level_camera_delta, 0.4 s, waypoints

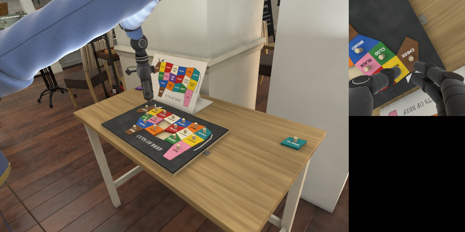R -173 438 984, 0 100 -1, -14 1 99, 24, tips 0 -24 177, 15 23 179, -15 22 178. Base. Camera 529, -5 49 87, 100 10 0

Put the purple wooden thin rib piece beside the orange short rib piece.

R416500631501499501499t500500500i500500500m500500500 B500500500
